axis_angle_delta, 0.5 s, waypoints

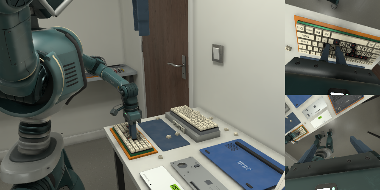R 330 -254 552, 0 0 -100, 0 -100 0, 110. L 309 244 45, 0 0 -100, -27 96 0, 20. Base. Camera 276 -852 599, 8 94 -32, 99 -10 -6

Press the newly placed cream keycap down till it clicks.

right position: 0.0 0.0 0.0
left position: 0.0 0.0 0.2; gripper: 0.8
base: 0.0 0.0 0.0
